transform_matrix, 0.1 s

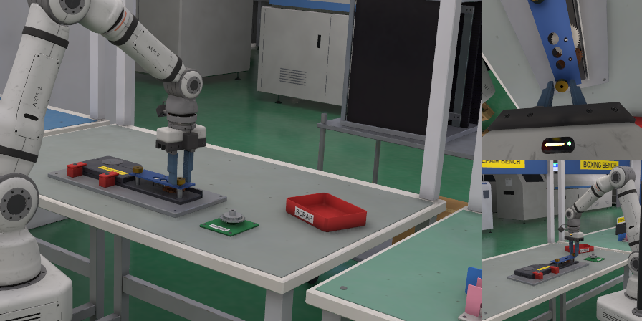R 505 62 70, -1 -1 -100, 100 10 -1, 31. Camera -448 -1467 592, 57 78 -25, 81 -58 5
matrix: -0.097 0.995 -0.009 0.505 0.995 0.097 -0.007 0.062 -0.006 -0.010 -1.000 0.070; gripper: 0.031

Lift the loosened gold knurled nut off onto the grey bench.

matrix: 0.056 0.998 -0.010 0.504 0.998 -0.056 -0.005 0.062 -0.005 -0.010 -1.000 0.071; gripper: 0.032
